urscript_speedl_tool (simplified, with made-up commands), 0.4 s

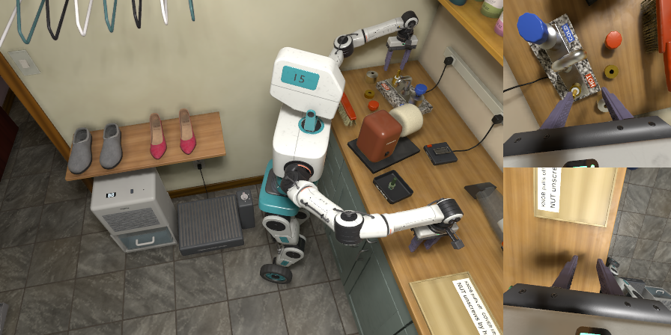R 547 1201 521, 0 100 0, -99 0 -17, 47. L 670 1151 1472, 1 100 0, -100 1 -4, 71. Base. Camera 1310, -4 80 60, 100 5 0

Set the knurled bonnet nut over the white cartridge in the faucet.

right: speedl(in_tool([0.000, 0.000, 0.000, 0.00, 0.00, 0.00]), a=5)
right: rq_move(162)
left: speedl(in_tool([0.044, 0.184, 0.094, 0.00, -0.02, -0.64]), a=5)
left: rq_move(110)
set_base([0.000, 0.000, 0.000])
